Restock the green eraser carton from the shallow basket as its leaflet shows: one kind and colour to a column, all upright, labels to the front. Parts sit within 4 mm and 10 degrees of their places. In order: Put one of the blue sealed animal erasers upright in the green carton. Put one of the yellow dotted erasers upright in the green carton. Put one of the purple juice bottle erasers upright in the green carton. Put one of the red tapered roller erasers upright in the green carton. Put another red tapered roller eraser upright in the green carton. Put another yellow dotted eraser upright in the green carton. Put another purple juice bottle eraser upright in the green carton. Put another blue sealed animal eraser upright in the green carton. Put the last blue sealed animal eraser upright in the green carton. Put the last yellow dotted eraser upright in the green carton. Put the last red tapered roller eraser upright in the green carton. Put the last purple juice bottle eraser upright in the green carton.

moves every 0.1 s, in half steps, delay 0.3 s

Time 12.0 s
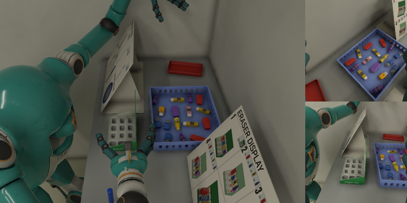C540 R487642384488508599599495513126t500425646i512574647m488574647e446694322 L524613522564553444432505427126t500575645i512426647m488426647e454649562

hold
R498492499 L497492501
R496474501499500497500e498476506 L495474502499500497500e498480499
R495454502e494452511 L491454501e491460501
R495442502499500497500e492438512 L491442501501500496500e484442503
R497442501501500498500e492438510 L495442502501500498500e480438504
R498448499e489440509 L497446501e478440503
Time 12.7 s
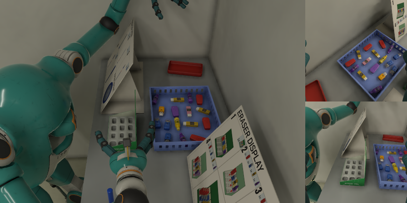C540 R487640384488508599599495513126t500425646i512574647m488574647e446692322 L523610523565552444432505427126t500575645i512426647m488426647e454647562

R498460499e483444511 L498458499e475448504
R500466500e480446514 L500466500e470450507
R504474501499500502500e476448515 L506476500e466448507
R509492499499500504500e474458514 L513494498501500504500e468456506
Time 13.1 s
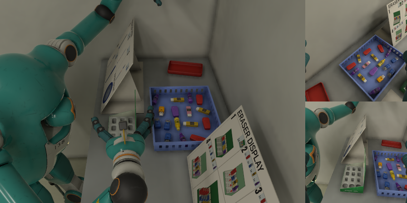C540 R486626384488508599599493513126t500425646i512574647m488574647e444678324 L522596523566551444432506427126t500575645i512426647m488426647e450634563

R511510498500500506500 L516510497
R509514499 L511512498
hold
hold
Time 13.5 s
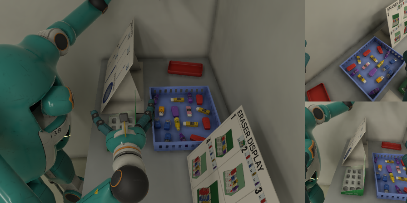C540 R486621384487508599599494513126t500425646i512574647m488574647e440667328 L523592523565552444432506427126t500575645i512426647m488426647e443623564

R496492501 L494494500500498500500
R494492500502502501500t500506500i500494500m500494500 L500498500499496502500
R489484501508504503500t500512500i500488500m500488500 L515500501501490504500
R483476501511506504500t500511500i500489500m500489500 L525502500502482507500
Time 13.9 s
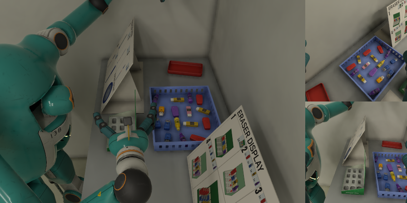C540 R487623384487508599599496513126t500425646i512574647m488574647e439667328 L524593522564552444432505427126t500575645i512426647m488426647e443623564

R478470503515506505500t500509499i500490499m500490499 L528502497499478508500
R476468502517508506500t500507500i500489500m500489500 L529504495499478508500
R476468502517508506500t500506500i500489500m500489500 L529504495500478506500e478448497
R478468503516508508500t500506500i500488500m500488500 L530504493500476506500e475440494
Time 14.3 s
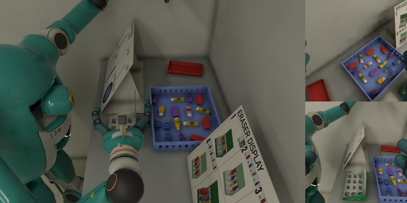C540 R485620384490503599599497510110t500436646i512563647m488563647e437669328 L527594522566555449438503422126t500575645i512426647m488426647e442619564

R478468503516506508500t500507500i500489500m500489500 L530508493500476506500e495456490
R478470503517506506500t500507500i500489500m500489500 L529512491498476506500
R478468503517508506500t500508500i500488500m500488500 L529514489498476506500
R477468505517506506500t500509500i500488500m500488500 L528516486500476506500
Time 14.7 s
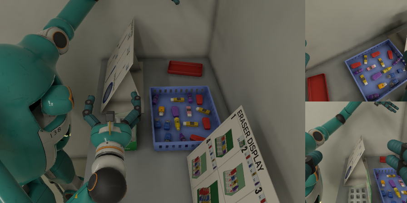C540 R480612385497489599600502503086t500445646i512548647m488548647e434674328 L535596521571560463454499411126t500575645i512426647m488426647e438608563

R475468504517506506500t500509500i500488500m500488500 L528514486500476506500
R469458504523508508500t500509500i500495500m500495500 L534520486500468506500
R458444505532512513500t500510500i500494500m500494500 L550534483497456508500
R458442505533512514500t500512500 L554534485498454506500
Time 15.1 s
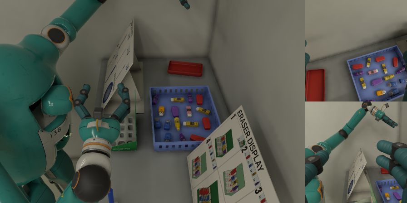C540 R476606386502478598600505499065t500453646i512536647m488536647e430678329 L540598519574562474469497405126t500575645i512426647m488426647e445609560

R469458504525508508500t500505500i500499500m500499500 L539524490499464502500
R482474504515504505500t500506499i500493499m500493499 L520510496500480500500
Ri500499500m500499500 L508504501500492500500
R497498501t500507499i500495499m500495499
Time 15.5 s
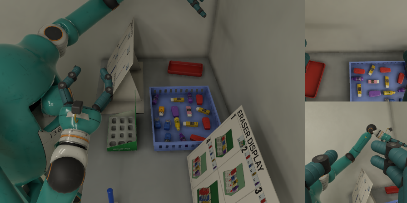C540 R468593387513458590599515493043t500467646i512527647m488527647e426683330 L551605516575566497500495400126t500575645i512426647m488426647e458613553

Rt500514496i500491497m500491497
Rt500501500i500501500m500501500
Rt500497501
Le488480504
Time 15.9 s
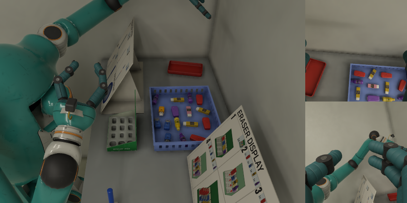C540 R466591387515454588598517492036t500472645i512525647m488525647e425685330 L553606516575566501507494400126t500575645i512426647m488426647e462613551

Le478466507
Le476468509
Ri500501500m500501500 Le482470504
Le482474504
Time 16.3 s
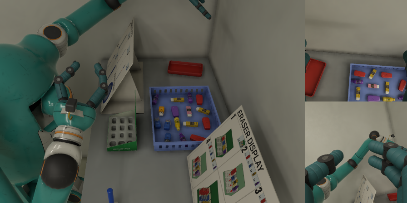C540 R466591387514454588598517493034t500474645i512525646m488525646e425685330 L553606516575566501507495400126t500575645i512426647m488426647e461612551

Le482476504
Le484478503
Le485476501
Le487476500
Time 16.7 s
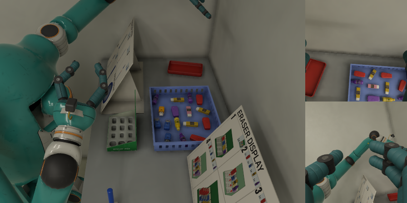C540 R466591387514454588598517493035t500473645i512526646m488526646e425684330 L553606516575566501506495400126t500575645i512426647m488426647e456605553

Le487480502
R503502499500500500500 L500502500e491484501
R500498500 Le491482501
Le489480501
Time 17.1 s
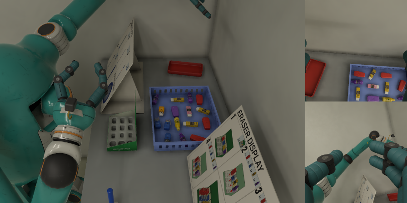C540 R466591387514454588598517493035t500473645i512526646m488526646e425684330 L553606516575566501507495400126t500575645i512426647m488426647e453600553

Le490482499
Re500500494 Le490482499
hold
hold
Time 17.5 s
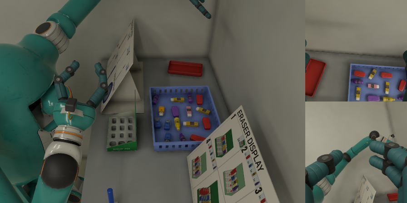C540 R466591387514454588598516493035t500473645i512526646m488526646e425684330 L553606516575566501506495400126t500575645i512426647m488426647e451596553

hold
hold
hold
hold
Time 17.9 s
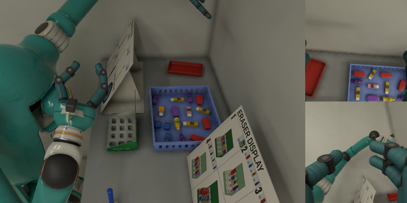C540 R466591387514454588598516492035t500473645i512526646m488526646e425684329 L553606516575566501506494400126t500575645i512426647m488426647e450594552

R503502499501498503500
R510504501504494514500
R528512503510486533500e487498483
R550524502519476555500e476494471
R574542500525472576500e467494466
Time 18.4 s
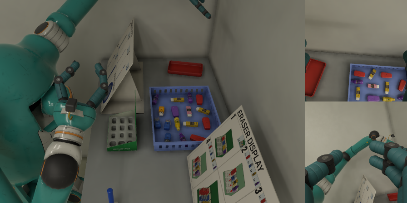C540 R466591387514454588598517493035t500473645i512526646m488526646e424684330 L553606516575566501506495400126t500575645i512426647m488426647e450594552

R596562497530472593500e462490462
R614590488534476605500e459488459
R620618477537484608500e455488459
R612638468534494605500e456488462
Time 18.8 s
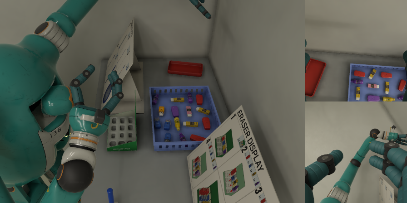C540 R477596387519449584584553513035t500473645i512526646m488526646e420684325 L553606516575566501506495400126t500575645i512426647m488426647e450594552

R594640465530500593500e461484466
R569628466525504574500e469486473
R543592472517506550500
R522550484508504526500
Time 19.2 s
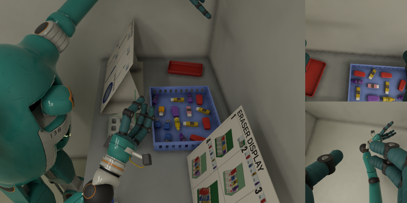C540 R502621382549453574522588542035t500473645i512526646m488526646e411681317 L553606516575566501506494400126t500575645i512426647m488426647e450594552

R506514496501502509500
R500502500
hold
R500500500500500500500
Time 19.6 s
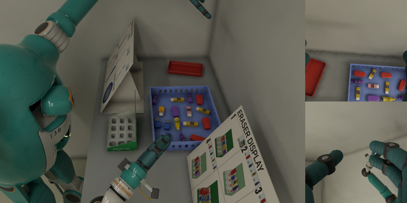C540 R513642376567465566489583555035t500473645i512526646m488526646e406680313 L553606516575566501506495400126t500575645i512426647m488426647e450594552

B499501498
B497503491
B493506481
B488509471
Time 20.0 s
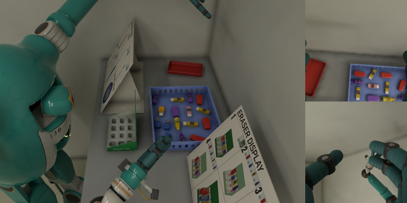C540 R513642376567466566488583554035t500473645i512526646m488526646e406679313 L553606516575566501506495400126t500575645i512426647m488426647e450594552

B483513461
B480516451
B478519443
B475521436
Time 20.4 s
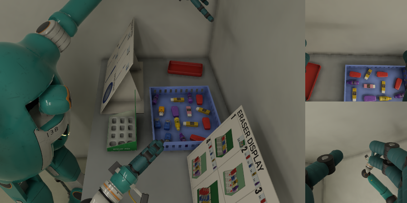C540 R506642372572466561492583555035t500473645i512526646m488526646e398679315 L555606509575566496500495400126t500575645i512426647m488426647e454594552

B473524430
B471525426
B470526423
B469527421
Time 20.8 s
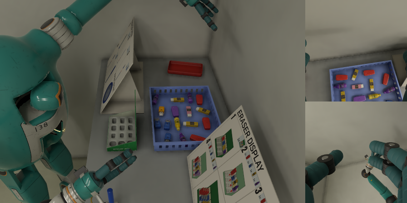C540 R486642363581466547502583556035t500473645i512526646m488526646e371679326 L558606489573566483482495402126t500575645i512426647m488426647e465594550

R502500501 B469527420
B470527421
B471526424
B473524429
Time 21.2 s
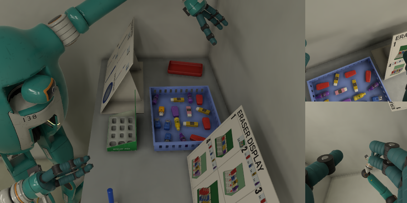C540 R461642358589466530513583554035t500473645i512526646m488526646e337679348 L558606467568566468462495408126t500575645i512426647m488426647e481594544

B474522434
B477520440
B480517448
B483514457
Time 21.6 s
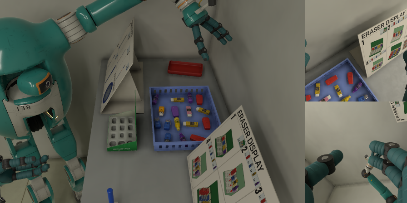C540 R430642359594466506526583549035t500473645i512526646m488526646e310679377 L551606440558566452440495420126t500575645i512426647m488426647e495594535

B486511467
B490507476
B495504487
hold
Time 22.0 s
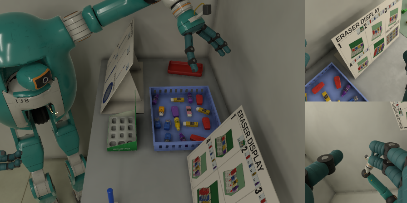C540 R412642363594466492533583544035t500473645i512526646m488526646e295679401 L544606425550566444429495430126t500575645i512426647m488426647e503594527

hold
hold
hold
hold
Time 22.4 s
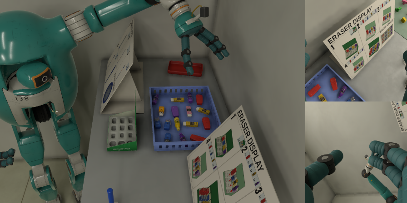C540 R408642364594466489535583543035t500473645i512526646m488526646e292679408 L542606422548566442426495433126t500575645i512426647m488426647e505594524

hold
hold
R506504513502498505500 L502504507501496503500
R513510530507498515500 L502508518502492505500
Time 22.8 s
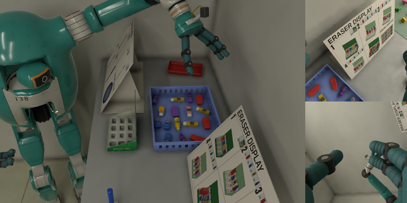C540 R408642364594466489535583543035t500473645i512526646m488526646e292679408 L542606422548566442426495432126t500575645i512426647m488426647e505594524

R525516557512496525500 L502514532506488508500
R534524579517494536500 L504522544507482511500
R539528589522494541500 L505526548509478511500
R539530589523494544500e508342439 L506528551511476512500
R538530587523496544500e534356448 L506528551511476512500
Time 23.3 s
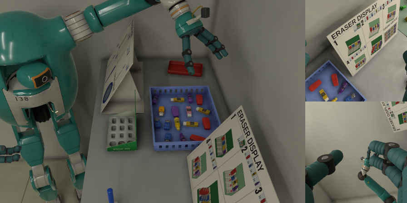C540 R411643369596474489528584547035t500473645i512526646m488526646e287671404 L542607424549568445429494429126t500575645i512426647m488426647e505595526

R538534587522498546500e560376455 L506528551509476511500
R539532591520500547500e581388460 L507526553509476511500
R542534595521502549500e603400465 L507530553509474511500
R544532595521504549500e623410474 L507528553509474510500
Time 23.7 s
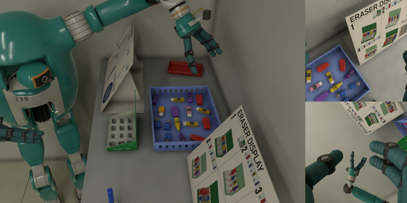C540 R421651390599508492499578563035t500473645i512526646m488526646e289641392 L544614437550577460444493417126t500575645i512426647m488426647e505596529

R544534593521504549500e636420485 L507528553510474508500
R544534593520506547500e646428499 L507530553510474508500
R546532594518508546500e651434516 L507528553510474508500
R546532594517510548500e652440533 L507528555510474508500
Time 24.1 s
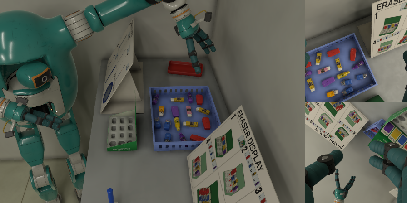C540 R430659410591542494476561575035t500473645i512526646m488526646e310621385 L545620449550583475462495408126t500575645i512426647m488426647e505597533

R546532596517510548500e649452547 L505528553510474508500
R544532593515512548500 L506530551511474506500
R542530586514512545500 L507526549509474503500
R532522568510510533500 L504518539508480503500
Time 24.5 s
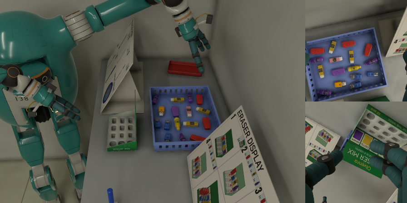C540 R440667430571571498463539585035t500473645i512526646m488526646e342607387 L547626461549587491481500402126t500575645i512426647m488426647e505599536

R520516547507506522500 L502514526506488502500
R509508524504504512500 L500506513504494501500
hold
hold
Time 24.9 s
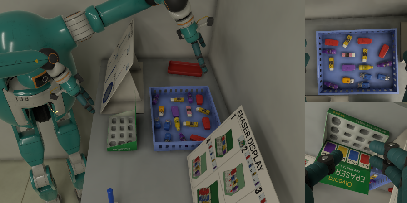C540 R448674449545589502462518591035t500473645i512526646m488526646e368602399 L549632471547588505499507400126t500575645i512426647m488426647e505600538

R501500498
hold
Lt500488505i500506503m500507503
Lt500456511i500519507m500519507
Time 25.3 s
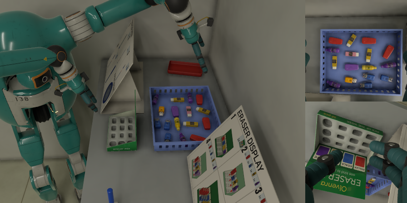C540 R449675452540592503462514592035t500473645i512526646m488526646e372603402 L549633473546588508501508400126t500575645i512426647m488426647e505601538

Lt500424505i500541510m500541510
Lt500406484i500553507m500553507
Lt500427475i500547502m500548502
Lm500529499
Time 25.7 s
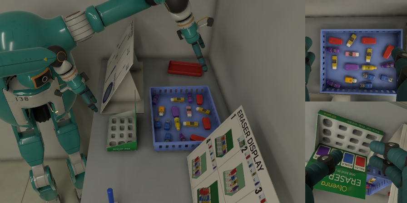C540 R449675452540591503462514592035t500473645i512526646m488526646e372603402 L549633473546588508501508400094t500549655i512437651m488437651e505601538

Lt500483488
Li500513498m500514498
Lt500489493i500508499m500507499
Lt500504501
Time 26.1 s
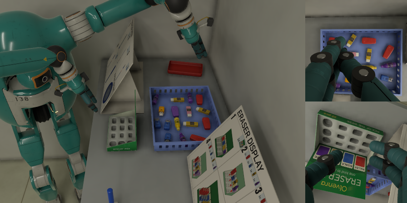C540 R449675452540591503462514592035t500473645i512526646m488526646e372603402 L549633473546588508501508400000t500479644i512477658m488476658e505601538

Lt500509504
Lt500510504
Lt500510504
Lt500510504
Lt500511503
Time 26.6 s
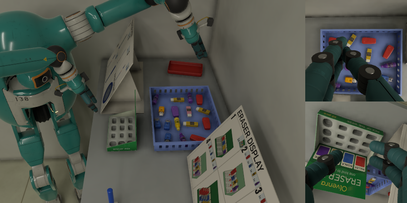C540 R449675451540591503462514592035t500473645i512526646m488526646e372603402 L549633473546588508501508400000t500485646i512480657m488480657e505601538

Lt500511503
Lt500511503m500501500
Lt500511502
Lt500511502
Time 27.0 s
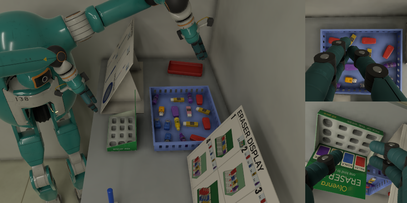C540 R449675451540591503462514592035t500473645i512526646m488526646e372603402 L549633473546588508501508400000t500497650i512484657m488483657e505601538

Lt500511501
Lt500511501
Lt500509500
Lt500511500
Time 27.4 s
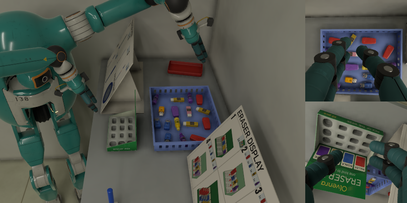C540 R449675452540591503462514592035t500473645i512526646m488526646e372603402 L549633473546588508501508400009t500511653i512485657m488484657e505601538

Lt500511500
Lt500511499
Lt500511499
Lt500511498
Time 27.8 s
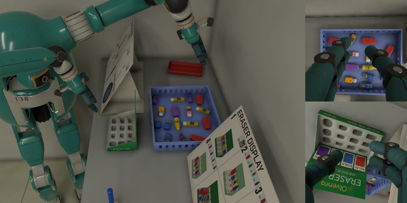C540 R449675452540591503462514592035t500473645i512526646m488526646e372603402 L549633473546588508501508400022t500523654i512485657m488484657e505601538

Lt500511498
Lt500510498
Lt500510497
Lt500510497
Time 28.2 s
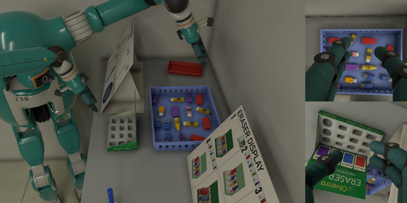C540 R449675452540591503462514592035t500473645i512526646m488526646e372603402 L549633473546588508501508400035t500537652i512485657m488484657e505601538

Lt500505498
Lt500499498
Lt500495498
L500502500t500493498
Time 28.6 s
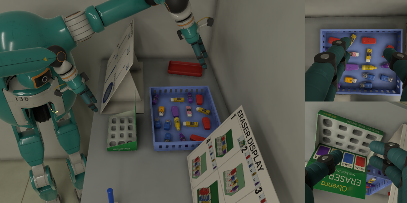C540 R449675452540591503462514592035t500473645i512526646m488526646e372603402 L549633473546588508501508400046t500548650i512485657m488484657e505601538

L494512494495492502500t500492498
L486528485491480508500
L474554470484462516500
L460580457476444521500
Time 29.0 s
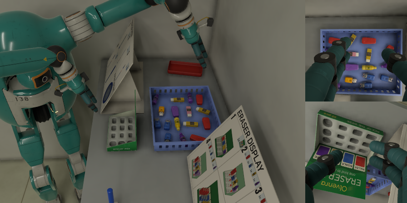C540 R449675452540591503462514592035t500473645i512526646m488526646e372603402 L548633473546589508502508400042t500544647i512485657m488484657e505601538

L452594450474434527500
L448600448475428530500
L448602447481424530500e513504456
L448602447485422531500e512504447
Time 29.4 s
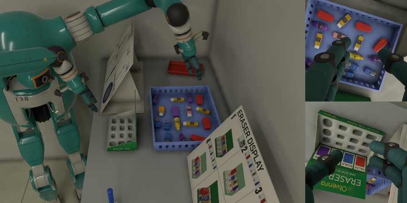C540 R449675451540591503462514592035t500473645i512526646m488526646e372603402 L541647465531595508534496406038t500539646i512485657m488484657e506601534

L448602447490422530500
L448606448496422530500
L456596455499434527500
L467586466499450521500
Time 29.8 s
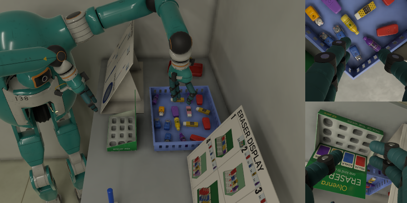C540 R449674452540591503462514592035t500473645i512526646m488526646e372602402 L530666455508599506575498434037t500539646i512485657m488484657e508602524

L479562480500470513500
L492538493500486506500
L499516497
hold
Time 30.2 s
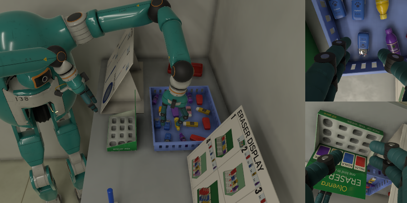C540 R449675451540591503462514592035t500473645i512526646m488526646e372603402 L520687446486599504596515477037t500539646i512485657m488484657e511607513

hold
hold
L503506499501498498500
L503516499501494498500
L501530498502492501500
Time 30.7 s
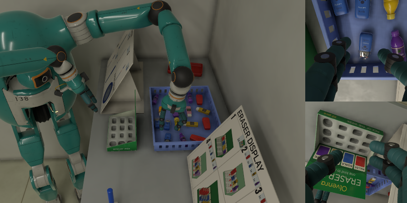C540 R449675452540591503462514592035t500473645i512526646m488526646e372603402 L519692445483598503597518483037t500539646i512485657m488484657e511609511

L501540496502492501500
L501542498
L500538500
L500530500
